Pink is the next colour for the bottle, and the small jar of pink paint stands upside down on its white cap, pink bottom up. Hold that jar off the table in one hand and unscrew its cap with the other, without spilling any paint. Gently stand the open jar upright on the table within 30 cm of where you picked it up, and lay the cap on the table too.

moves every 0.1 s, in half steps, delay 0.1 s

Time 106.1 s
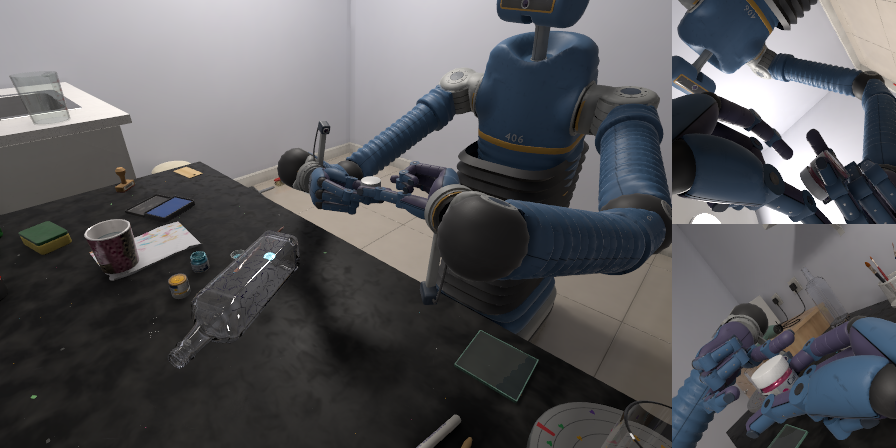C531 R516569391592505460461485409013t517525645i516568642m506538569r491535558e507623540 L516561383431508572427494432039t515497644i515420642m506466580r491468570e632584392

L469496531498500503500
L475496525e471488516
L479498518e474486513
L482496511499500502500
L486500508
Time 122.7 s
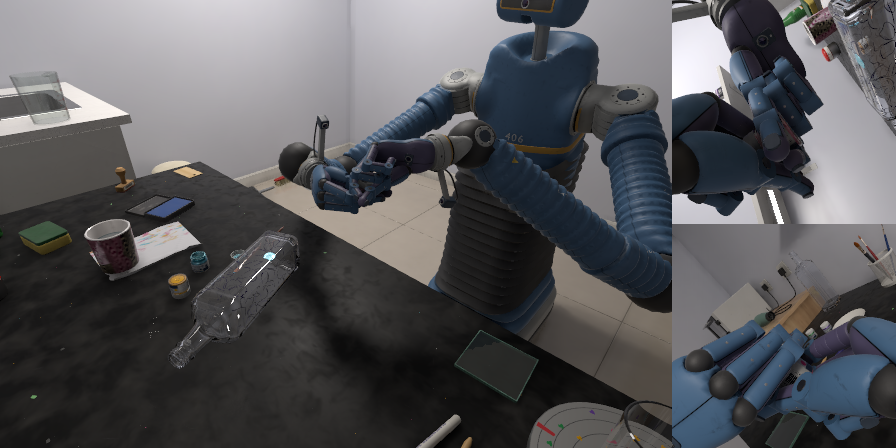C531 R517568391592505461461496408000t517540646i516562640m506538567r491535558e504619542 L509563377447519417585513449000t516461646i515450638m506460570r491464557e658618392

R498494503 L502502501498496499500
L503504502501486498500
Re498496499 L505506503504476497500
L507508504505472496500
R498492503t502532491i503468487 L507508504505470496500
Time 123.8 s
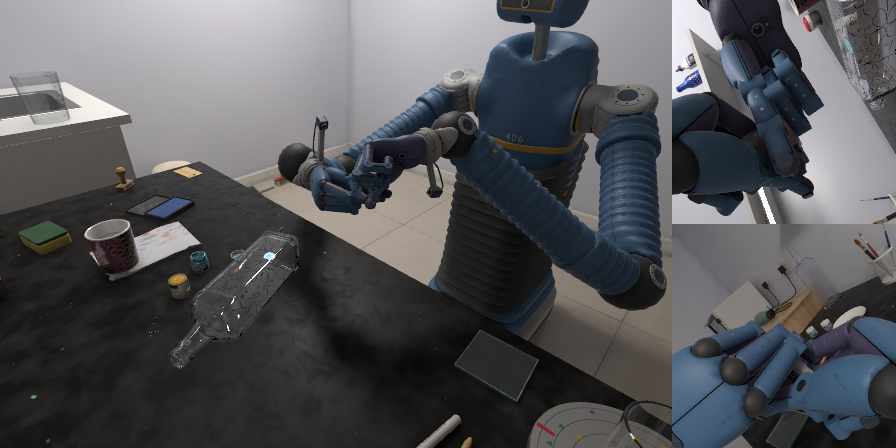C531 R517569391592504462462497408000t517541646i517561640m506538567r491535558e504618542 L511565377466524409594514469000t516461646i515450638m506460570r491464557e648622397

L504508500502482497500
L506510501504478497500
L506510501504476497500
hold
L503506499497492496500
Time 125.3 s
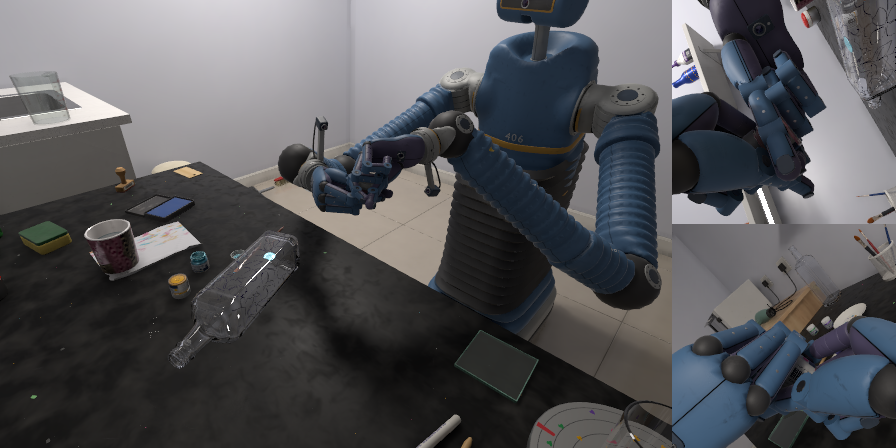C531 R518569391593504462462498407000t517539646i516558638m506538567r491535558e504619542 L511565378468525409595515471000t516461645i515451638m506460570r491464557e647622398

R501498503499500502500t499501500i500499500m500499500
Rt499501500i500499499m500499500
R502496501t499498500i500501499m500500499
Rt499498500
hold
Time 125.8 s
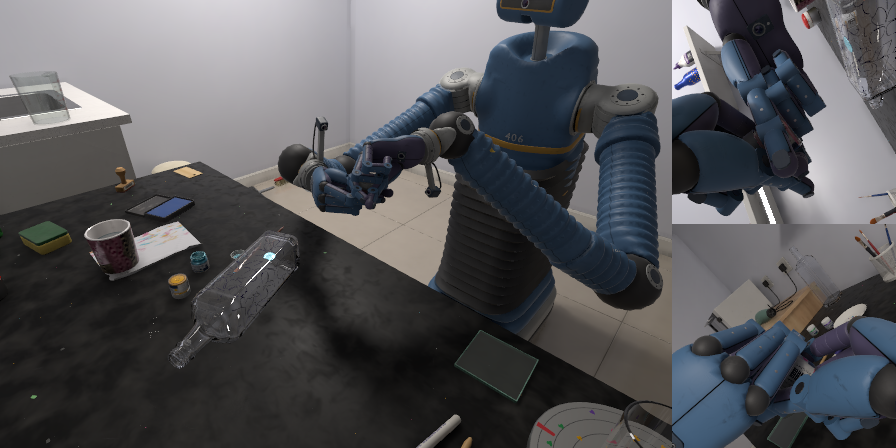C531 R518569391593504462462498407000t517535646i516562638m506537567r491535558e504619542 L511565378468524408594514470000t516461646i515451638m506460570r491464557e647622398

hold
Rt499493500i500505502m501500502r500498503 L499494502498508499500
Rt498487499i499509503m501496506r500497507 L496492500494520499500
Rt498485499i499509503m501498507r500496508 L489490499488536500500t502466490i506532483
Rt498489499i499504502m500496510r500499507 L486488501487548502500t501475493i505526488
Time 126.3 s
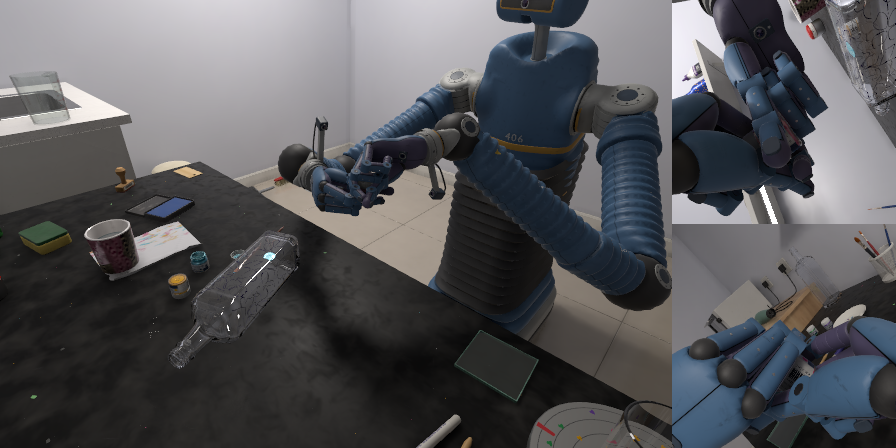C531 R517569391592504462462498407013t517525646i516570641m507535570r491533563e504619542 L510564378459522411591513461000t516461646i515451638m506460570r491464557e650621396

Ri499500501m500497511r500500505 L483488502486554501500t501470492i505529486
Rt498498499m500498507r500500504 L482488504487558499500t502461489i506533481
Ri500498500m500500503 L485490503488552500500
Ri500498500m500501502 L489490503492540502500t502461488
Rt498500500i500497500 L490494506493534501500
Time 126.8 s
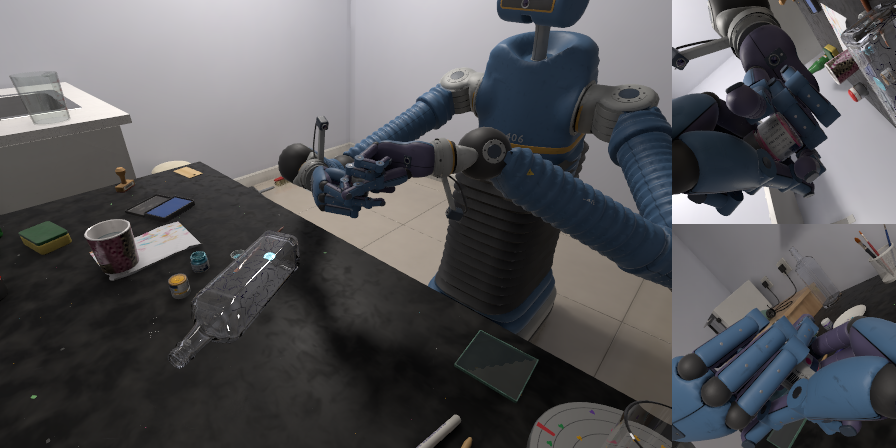C531 R518569391592504462462497407021t517516644i515570642m506533578r491531570e504619542 L503562380423512437564506423000t516460646i516451638m506460570r491464557e667605384

R499496502i500497500 L491492504494534499500e520436477
L489492503494534499500e498476495
L487494507494534499500e472526514
L488490509493534501500t502467491i505529485e453556526
L491496511495530502500t501474494i503524489
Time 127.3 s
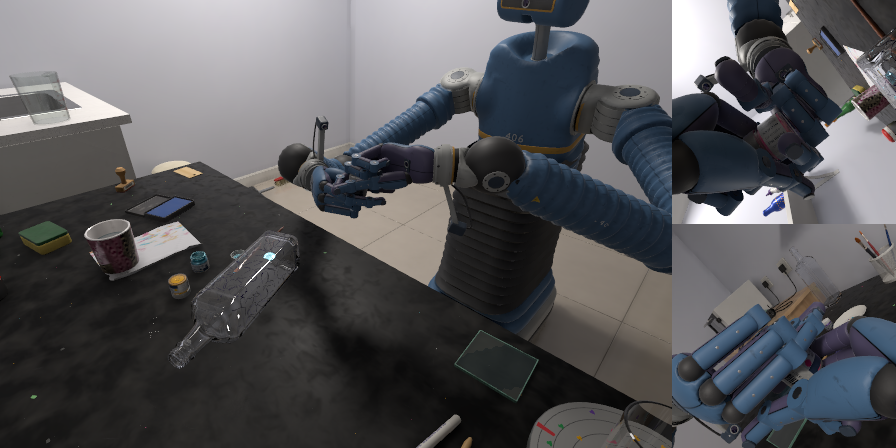C531 R517569391592504462462497407020t516516644i515567642m506534578r491531570e504618542 L499561382408509462538501408000t516462646i516452638m506460570r491464557e670596380

L492498509495522502500t501479495i503520492
L497498505t501475494i503522490
R503494504 L500504504t500479495i502519492
Rm500501503 Lt500484497i502514495
Rt498502500i500499500 L499500502t500479496i502518493
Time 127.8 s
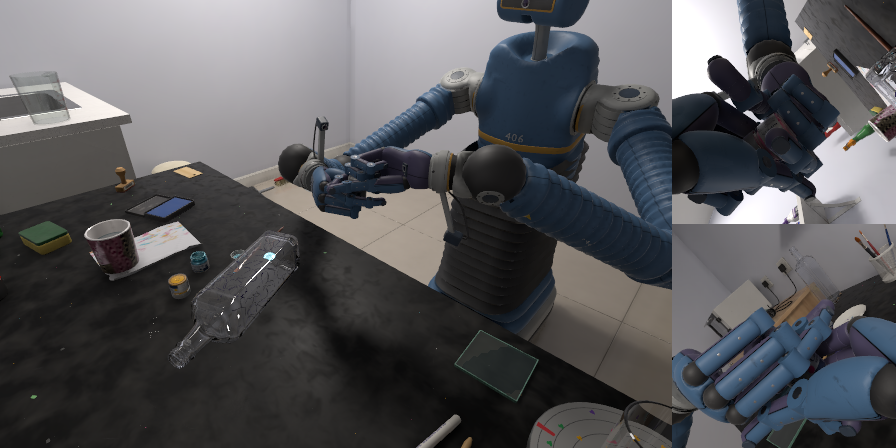C531 R518569391592504462462498407020t516516644i515567642m506534578r491531570e504619542 L498562383404508474526498404000t516465645i516451638m506460570r491464557e664603384

Rt498505500i500496500 Lt501473494i504522490
Ri500496500 Lt501468493i504526487
R501494503t499505500i500496500 Lt502463490i506529484
Rt499505500i500496500 Lt502458488i506532482
Ri500496500 Lt502460488i505532481
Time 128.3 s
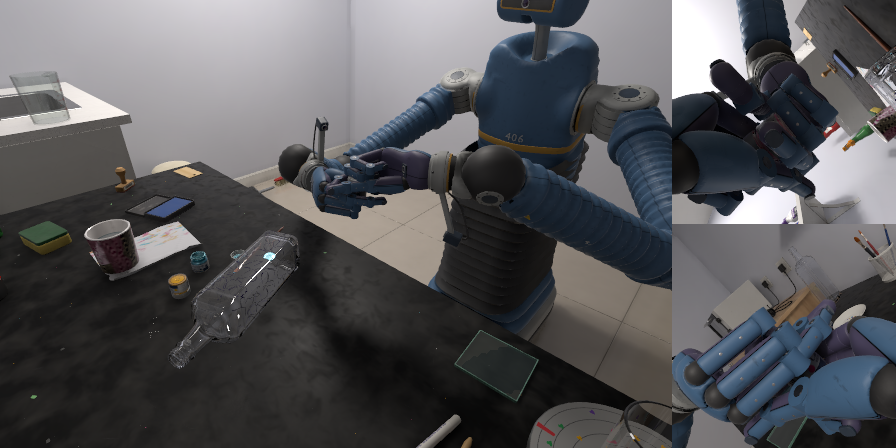C531 R518569391592504462462498407013t516521645i515563642m506535579r491531570e504619542 L498562383404508474526498404000t516463646i516452638m506460570r491464557e664603384

Rt499504500i500495500 Lt502461488
Rt499504499i500501500 Lt502461488
Rt499504499
Rt499504499
Rt499505499
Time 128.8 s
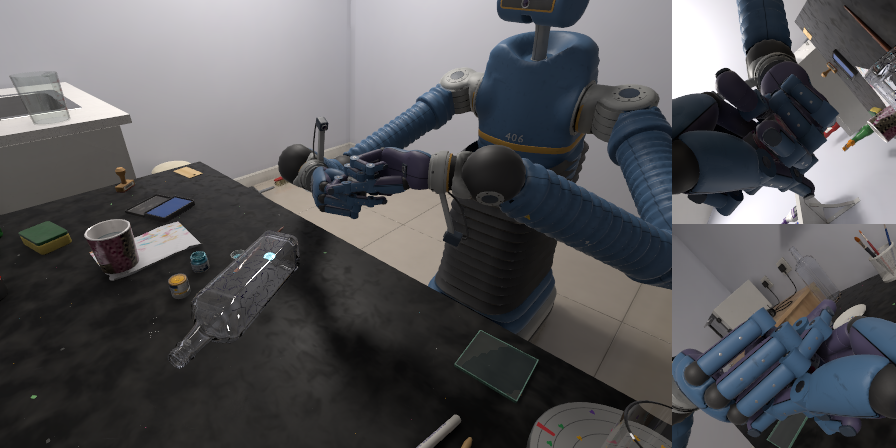C531 R518569391592504462462498407007t517527644i515562642m506535579r491531570e504619542 L498562383404508474526498404000t516462646i516452638m506460570r491464557e664603384

Rt499505499
Rt499505499
Rt499509499i501490497m500499500r500500499
Rt500526496i503474489m500499497r500501497
Rt501534494i504470486m501500496r500500496
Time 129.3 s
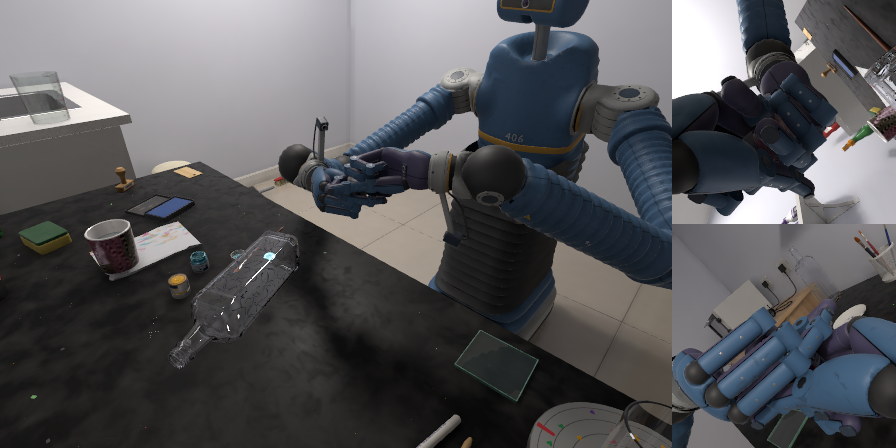C531 R518569391592504462462498407000t517533644i516558641m506535580r491531570e504619542 L498562383404508474526498404000t516462646i516452638m506460570r491464557e664603384

Rt502536493i503476489m501500496r500500496
Rt502531493i503483494m501500496r500501496
Rt502533491i503479492m500500496r500501496
Rt502536489i499474488m500500496r500501497
Rt503541487i499471485m500500496r500501497 Lt505461488i505532482
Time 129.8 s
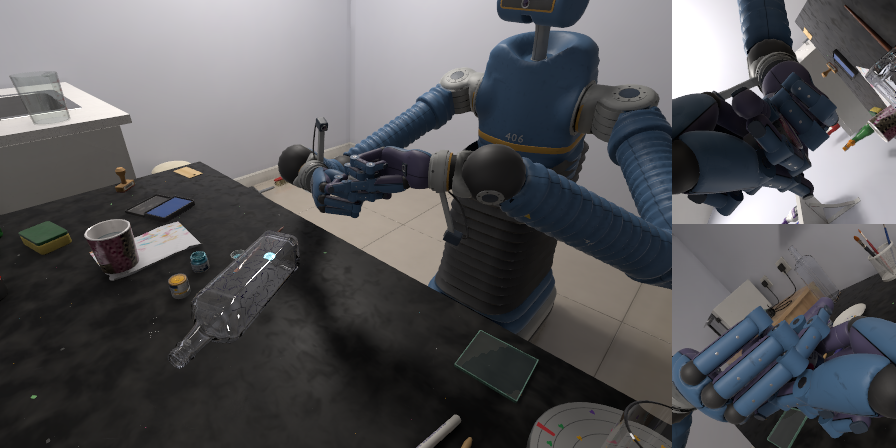C531 R517570391593504462462498407000t517541645i525552638m506536576r491533563e504619542 L498561384404508474526498404000t514461646i517452638m506460570r491464557e664603384

Rr500501497
R501496503503502499500t506539487m501500496r500501497 L500496504494500503500
R499496502509502496500t507535489i503475489r500501497 L502492505488500505500
R498496503512500495500t506527492i502481493r500501498 L503490506487500507500
R498498503511500497500t506532490i503477490r500502498 L504490505488496505500
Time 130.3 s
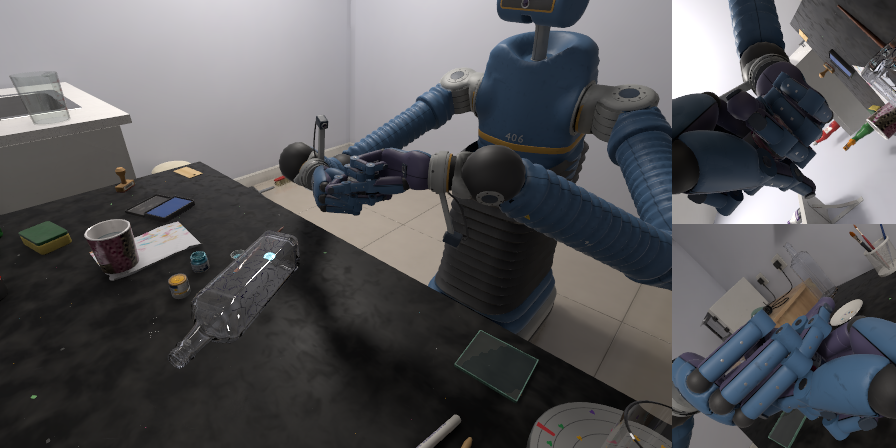C531 R518569391592503462462503408000t515543645i516553638m506535575r491534558e503618543 L498561383404505474526493404000t517462646i516452638m507460569r491464557e664603384

Rt507537487i504473487m501500496 L506498501496482503500
R497498501504500497500t507541486i504471486r500501500 L507500499503470502500t501461488m500502498
Ri504472487 L510502499508466502500
Ri503473488 L509504500507468504500e520480488
Rm500500496 L507502504505478503500e509492496
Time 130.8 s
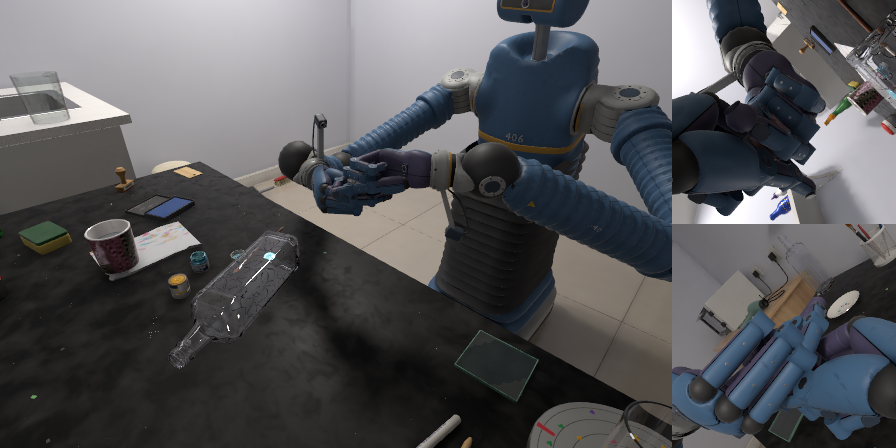C531 R518569391593503463463507407000t516543645i516553638m506535575r491536557e503616543 L499562381411503455545496411000t517462646i516452638m506461569r491464557e669600381

L504500505
hold
L503500504497496501500
hold
hold
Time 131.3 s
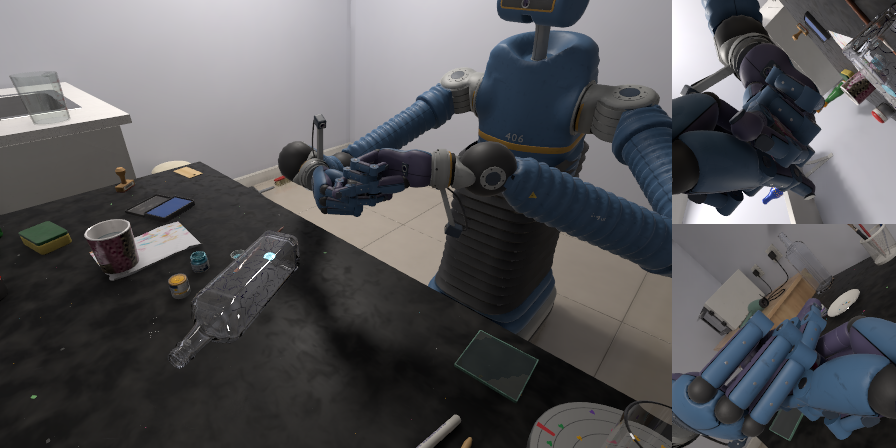C531 R518570391593503463463507407000t516543645i518553638m506535574r491536558e503616543 L500562381413503450550498413000t516462646i516452638m506461569r491464557e671598381

L503504504501484498500
Rt508540486m501500496 L503510504504470497500
L503512502504464497500
L506508501503466499500
Rt507540485i503469486m500500496 L506504501502476501500
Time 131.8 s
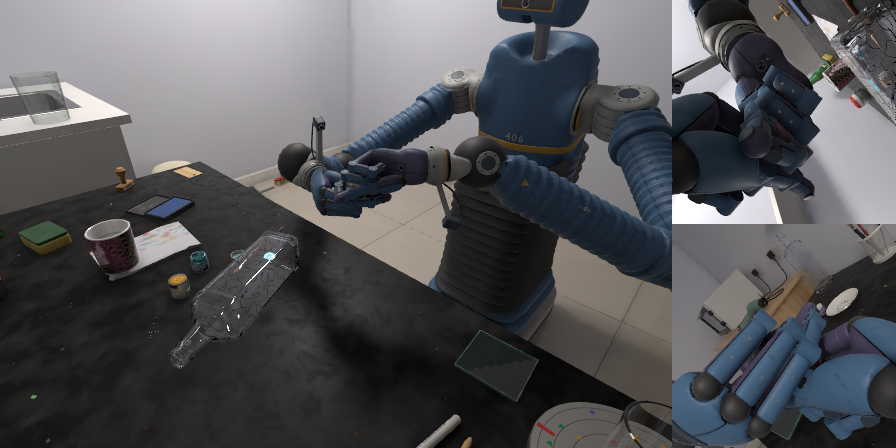C531 R518570391593502463463508407000t517545645i517554639m506535572r491536558e503617543 L501564380423507436564499423000t516462646i516452638m506461569r491464557e667605384

L503504502
hold
hold
L500514504
L500522504496494500500
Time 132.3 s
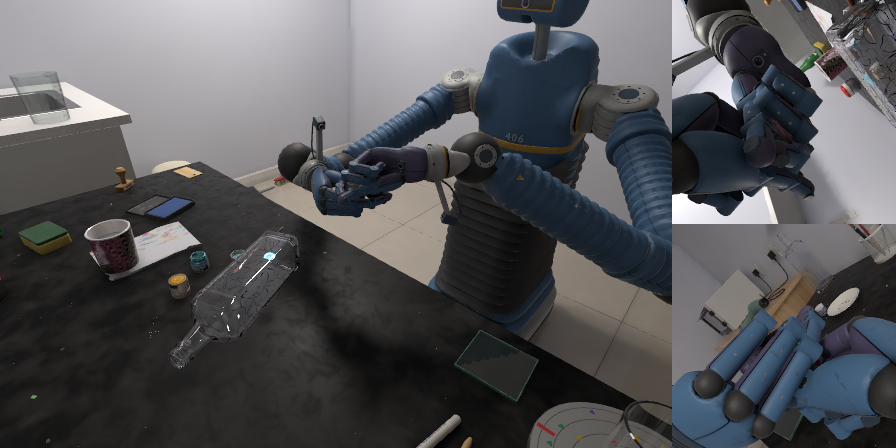C531 R518570391593502463463508407000t517545645i515554639m506535572r491536558e503617543 L502564379428508432569501427000t516462646i516452638m506461569r491464557e663610387

Rt507540484i505470486m501500496 L502524505497482498500
Rt503538485i506466481 L506522506497470496500t503462488i506533480m500501498
L506520506497464496500
R499480502 L508518507497464498500
Rt504542486i505469484m500500496 L506516506494474499500
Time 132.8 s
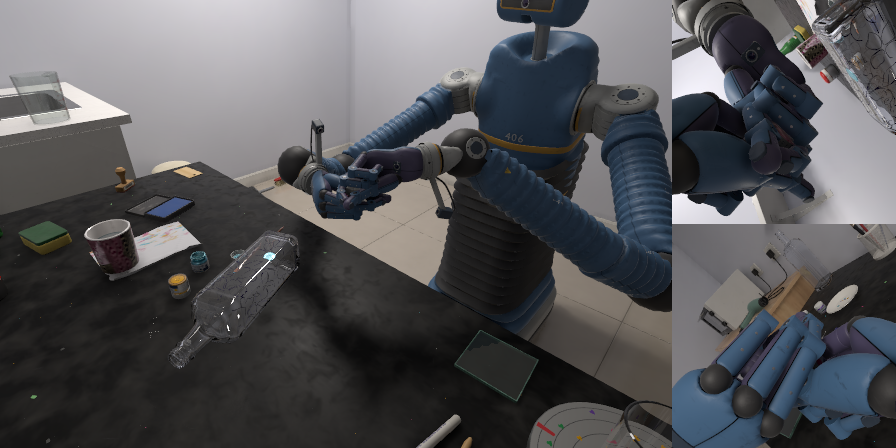C531 R517571391593500464464509407000t516541644i516552637m507535571r491536558e503618543 L503566379441512420580500440000t515464645i516452637m506461569r491464557e657617391

hold
R500478500
L503516504
L503516504494492499500
L503520504495482497500
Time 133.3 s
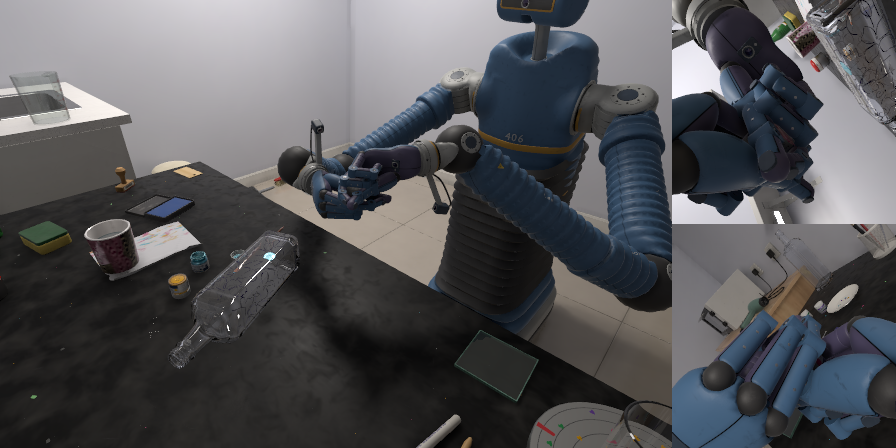C531 R518571391593500464464509407000t516543645i516552637m506535571r491536558e504618543 L504566379446513417584500446000t514464645i516452637m506461569r491464557e654620394

L504522505493474496500
L506522506493468496500
L506520506493468496500
R501476503 L503518506490478497500
hold
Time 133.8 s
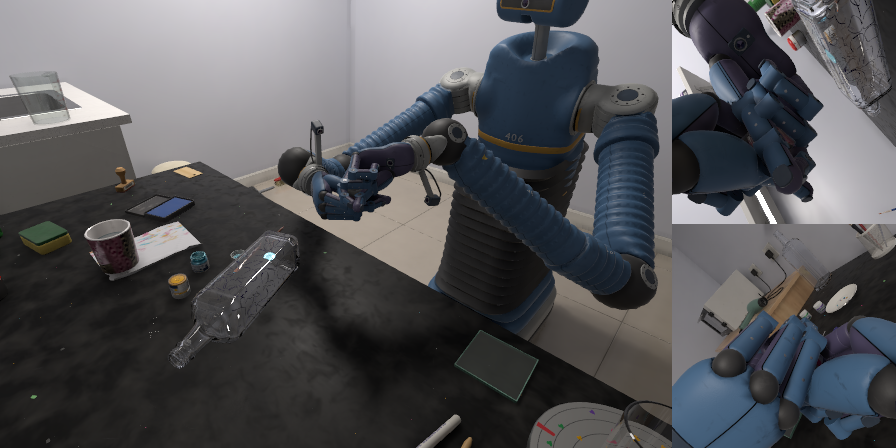C531 R517571391593499463463509407000t516543645i516552637m506535571r491536558e504618543 L506567378464516408593499463000t514463645i516452637m506461568r491464557e646623399

L503518504
L501518503492496498500
L501518503
hold
hold
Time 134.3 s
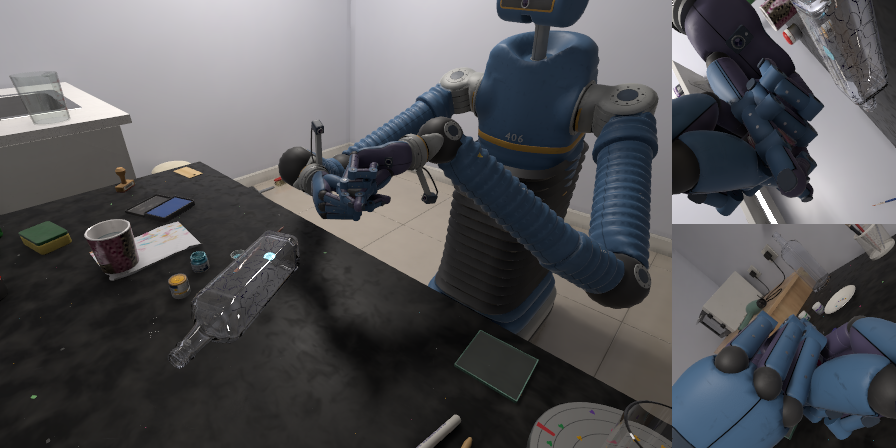C531 R517571391593499462462509408000t516543645i516552637m506535571r491536558e503618544 L506567378466516407594499466000t514463645i516452637m506461568r491464557e644623400

R502480501 L503516504493494496500
R502484501498500508500 L503512504495490497500
R501486503500500504500 L504508505495486497500
R501490503500500504500 L504504505497486496500
R501492503500500504500 L505500503497488496500
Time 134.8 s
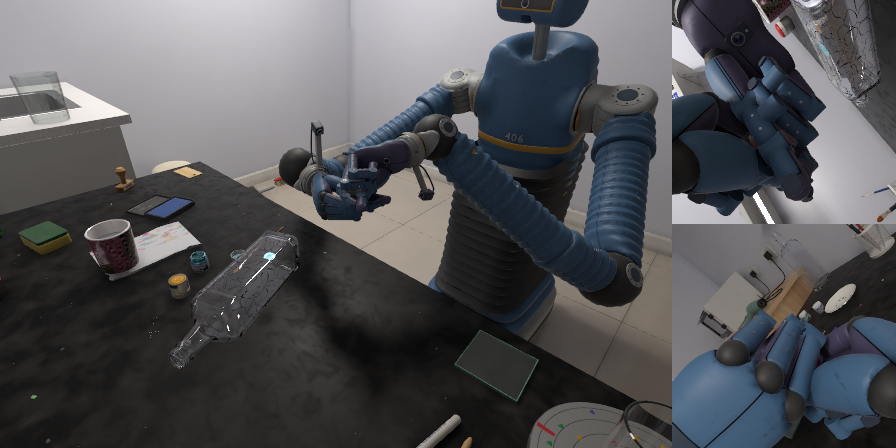C531 R517572392593498462463510408000t516543645i516552637m506535571r491536558e504619544 L507567379473518405596498473000t514463645i516452637m506461568r491464557e641624402

R501494503500500504500 L505498503497490498500
hold
hold
R500494500
hold
R502494501499500502500 L502498501
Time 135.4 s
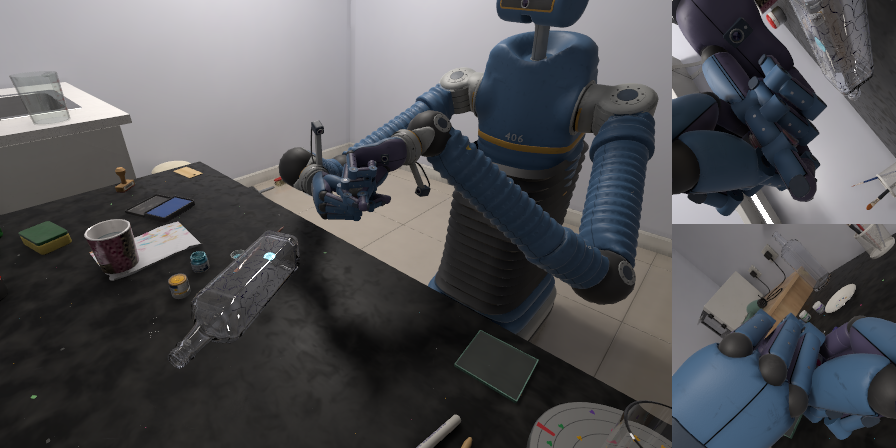C531 R517571392593499462463510408000t516543645i516552637m506535571r491536558e504619544 L508567379479518404598498478000t515463645i516452637m506461568r491464557e638623403

R501496503 L503496502498500499500
R501496503500500500500 L503492502t503470493i504526487
Lt500490499i501509497m500501499
L503494499500502500500t499500500i500499500m500499500
Lt499500500m500499500
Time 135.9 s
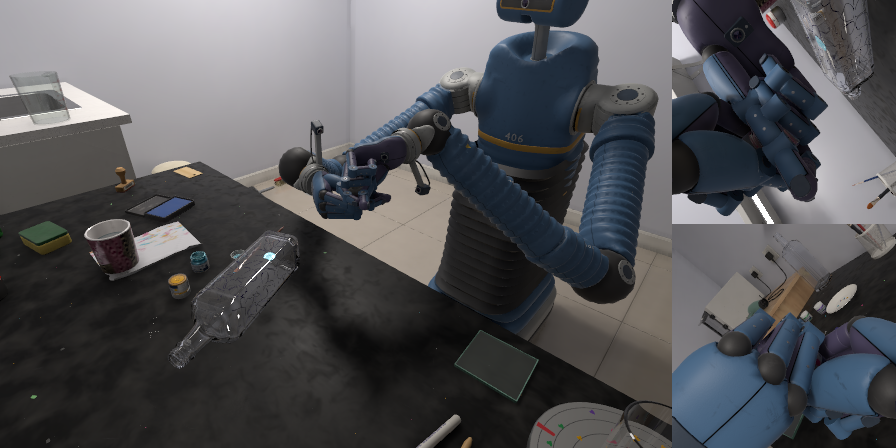C531 R517571392593498463463509408000t516543645i516553637m506535571r491536558e504619544 L508566379479518404598497478000t515464645i516451638m506461568r491464557e638623403

Lt499501500
Li500501499
Rt502535488i504471486 Lt499503500i500499500m500500499
Rt503540486i505468483 Lt499510500i500492502m500502503r500502504
Rt503537488i504470485 Lt499514500i499486504r500504507
Rt502529492i503477490r500500499 Lt499513500i499484504m501504507r500504508
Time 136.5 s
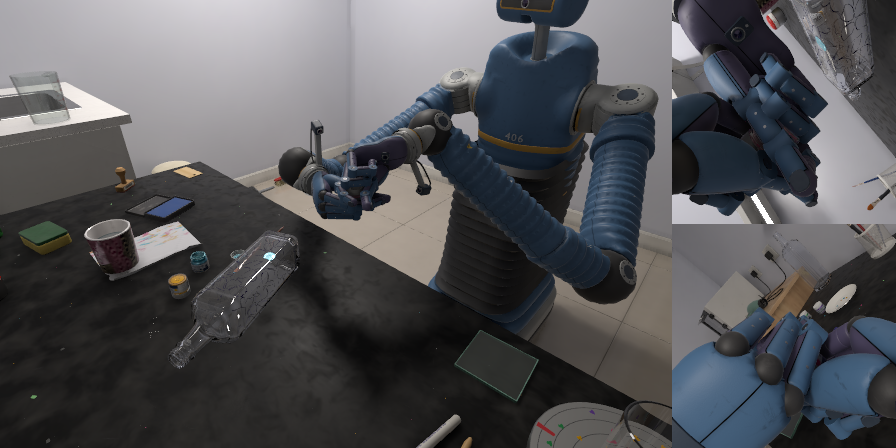C531 R517571392593498463463510408000t516542645i516552637m506535571r491536558e504619544 L508566379478518404597497477004t516471646i516443639m506462570r491466560e638623403

Rt502526492i503479491 Lt499508499i499490502m501501506r500501507
Li500499501m501500504r500500506
Rr500500501 Li500503500m500500503r500500504
R503492502t503532491i493478490m501501496 L502500501i500504500m500500504
Rt506537489i492476489 L503500499t499502500i500502500m500501505
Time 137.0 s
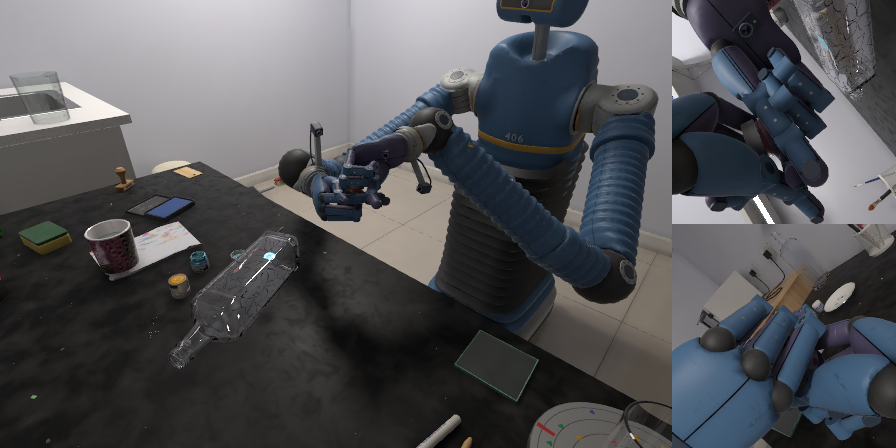C531 R517572392593498463463510408000t514542644i527549636m506535570r491536557e504619544 L508565379478519404597497477019t515482645i515432642m506464574r491468570e638622403

Rt508541486i495472485 L501486498m500501506
Rt509537488i500471485 L503470499501502498500t499503500i500498500m500501506
Rt508529492i501476490m501501497r500500499 L503460502514510487500t499505500i500494500m500501503
Rt507526493i501479492 L504460505527520476500t499501500i500498500
L504462509537530466500t499503499i500497500
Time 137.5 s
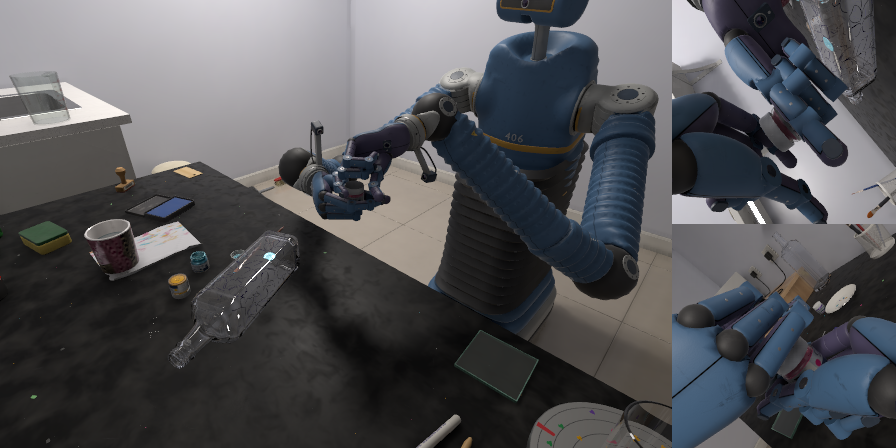C531 R517571392593498462463510408000t515542644i517553638m506535569r491536557e504619544 L508561379475526407596493472025t516487645i515430642m506465579r491468570e636618401

L503472511545534461500t499506499i500495500m501501502
R502498501498500499500i504479492m500502498r500500501 L501474510548536460500i500494500
R502496501494500499500t501528493 L500474509548536460500
R502496501492500498500 L497476510549536458500m500500501
R502494501491500495500i503478491 L496482511549536458500e448418510
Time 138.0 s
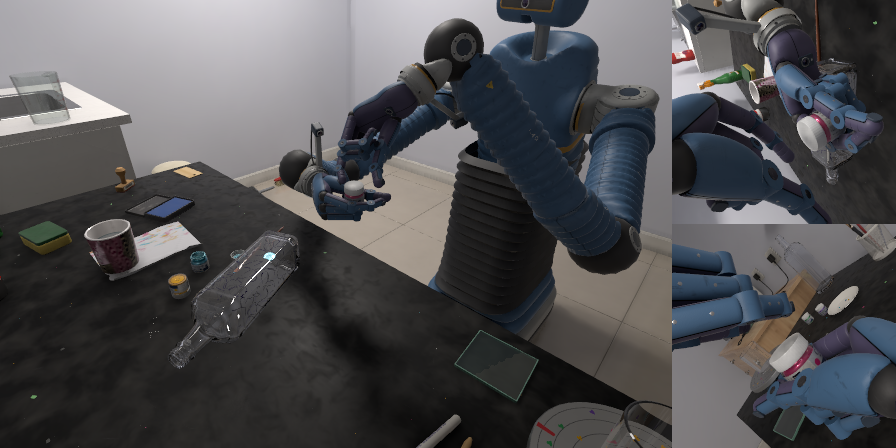C531 R517571392593497463463507407000t519542645i516553638m507536567r491536558e504620544 L508557383467570436576479438032t516493644i515424642m507466580r491468570e628599398

R502496501491500495500 L495490513548536460500e466404499
R503498499492500498500t500525492i498477489 L496496511546536459500e478392494
R502494501492500498500t503524493i490479490 L494498510546534459500e477388503
R503494502493500496500t506524493 L494500510544532463500e465394517
R502496501495500497500 L493502508538526469500e462408527
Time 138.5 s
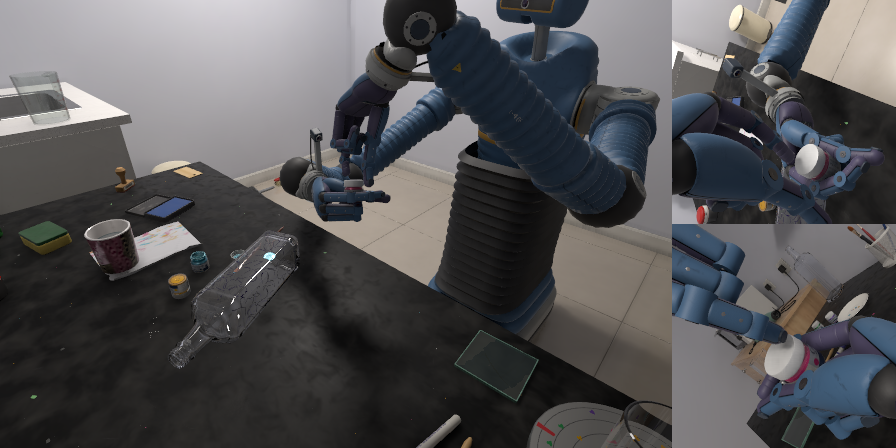C531 R517571392592491463463502407000t515544644i524551637m506536566r491536558e508625542 L506558388486597481544489411033t516493644i515424642m506466580r491468570e619573399

R502496501496500500500t508525492 L495500509530522475500e461424533
L500498504517512486500e470456525
Rt509526492
hold
hold
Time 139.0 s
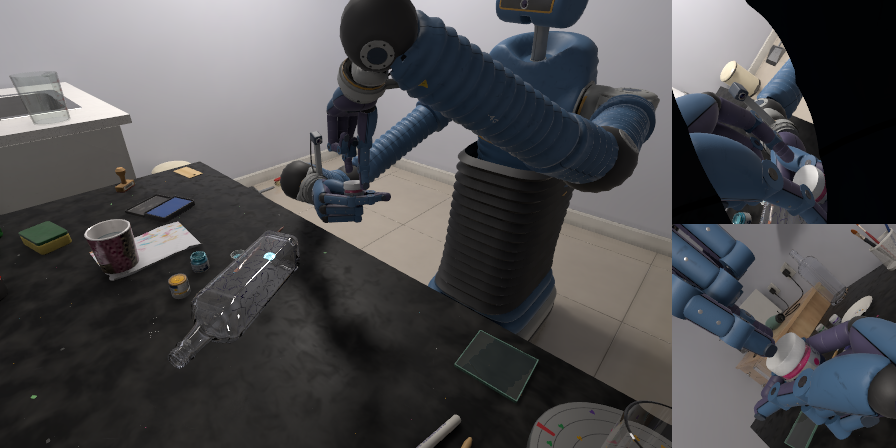C531 R517571392592489463463500407000t518540644i522552638m506536566r491536558e509627541 L506558390500600500531501405033t516493644i515424642m506466580r491468570e613557403

R502496501
hold
R503496499
L502498501
R503496499
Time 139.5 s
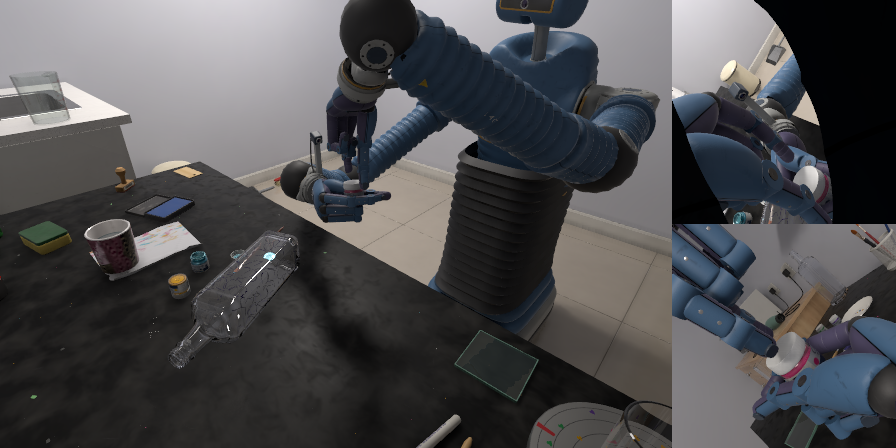C531 R517571391592489463463500407000t519540644i522552638m507536566r491536558e509627541 L506558390500600500531500405033t516493644i515424642m506466580r491468570e613557403

R502498501t507529493
hold
Rt507530492
R502496501503500499500t506520495i496484494m500501498r500500499 L502496501500492500500t498498500i500502499
R502496501508500502500t505515497i495487496m500501499 L501498503500480500500t499496501i501505499m500500498r500500498e516498488
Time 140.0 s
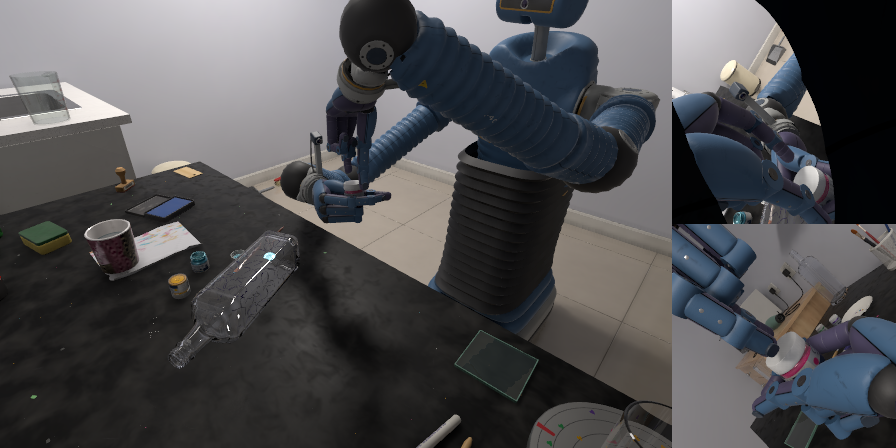C531 R517571391592489463463500407000t520541645i522552638m507536566r491536558e509627541 L506558390500600500532500405033t516493644i515424642m506466580r491468570e613557403

R503494504511500504500t505516496i497487496 L501500503500468500500t499499500i500501500m500500501r500500501
R503494504515500506500t501516496i500489497 L503500502500456500500t499496501i500503500m500500499r500500499
R501498503515500506500t499520495i502485495r500500501e477468508 L502504501500450500500t499501500i500499501m500500502r500500501e536526472
R501496503513500505500t499527494i503481493 L502502501500450500500
R500494504511500504500t499529492i503479491m500500501 L501502503502460501500
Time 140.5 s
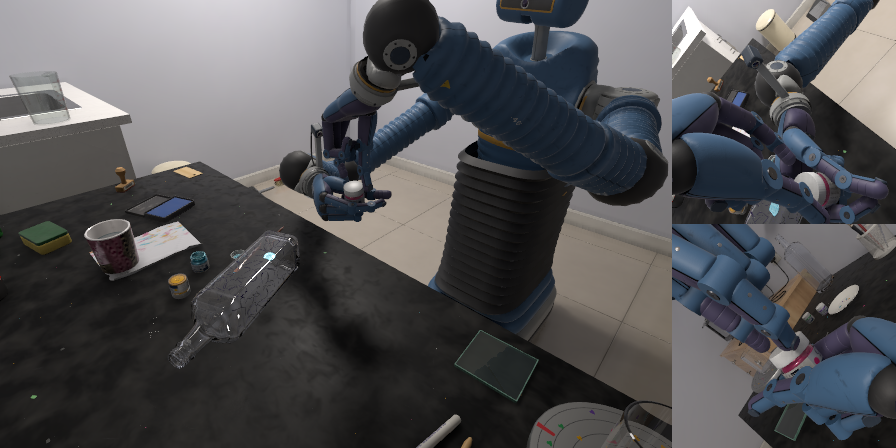C531 R518572392593497463463509408000t523540645i515553638m507537565r491536557e504620544 L506560390501600500563499423028t516490645i515427642m506466579r491468570e622561397

R500494504509500505500t500527493i503479491 L503510504501476503500t499501499
R501496503507500504500t499526492 L502512501499490502500
L502504501
Rt498523494i499481492
Rt498516496i497488496m500500499r500500499
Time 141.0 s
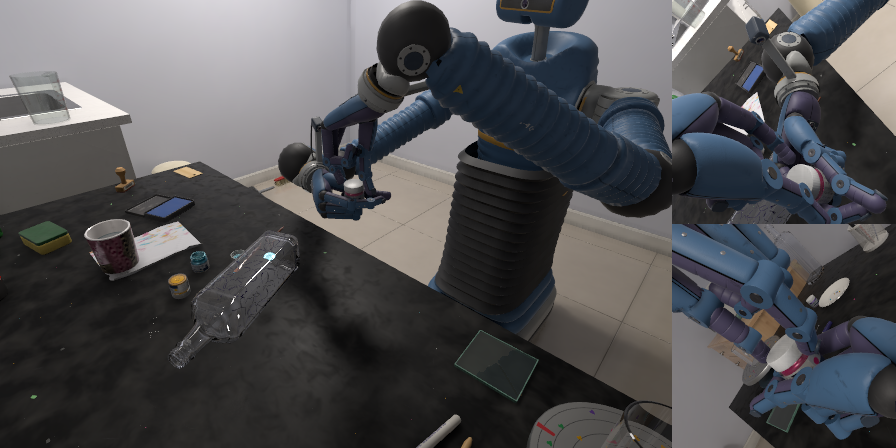C531 R517572392593501463463514408000t522540645i520552638m507537566r491536558e501615545 L506562390500600500575500434030t516491644i515427643m506466580r491468570e627564393

Ri498488497
Rt500518496i501487496
Rt500525494i502482493
Rt501530492i503478490r500500501 L502496501
Rt500529493
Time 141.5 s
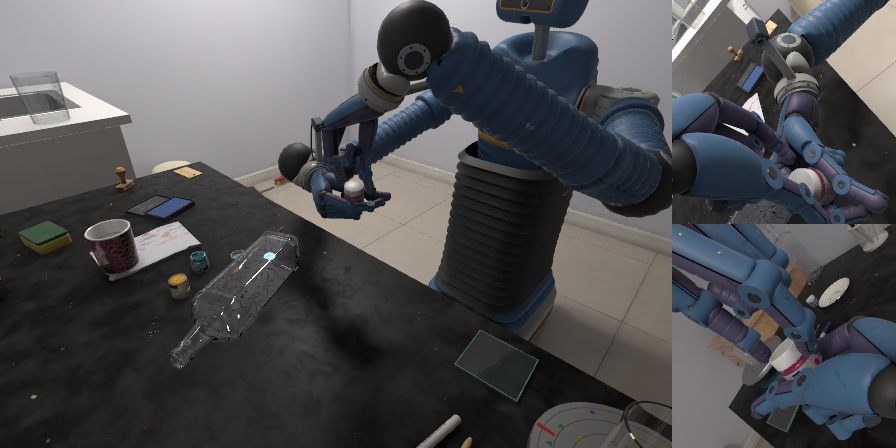C531 R517572392593501462463514408000t520540644i517553638m507537565r491536557e501615545 L506562390500600500575500433030t516491644i515427643m506466580r491468570e627564393

Rt500526494i498481492 L503494502
Rt503515497i490488496r500500499
Rt506515496i492486495
Rt507526494i500480492m501500501 L501498503498500499500
Rt504530492i502479491r500500501 L501500507488498498500
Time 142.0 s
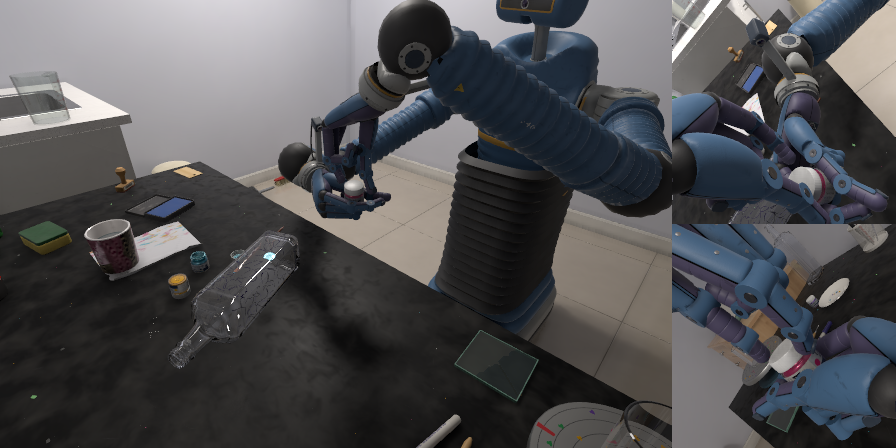C531 R517572392593501462463514408000t519539645i516553638m506537565r491536557e501615545 L506562390500600500575500433030t516491644i515427643m506466580r491468570e627564393

Rt502529492 L499500511480498495500t499498500i500502500
R502496501t500526492i501478490 L500496509486500497500t499495500i500506499
Rt500520495i498483494m500500499r500500499 L502498505t499495500
Rt500516497i494487496 Lt499495500i500505500
Rt504516497 Lt499495500i500504500
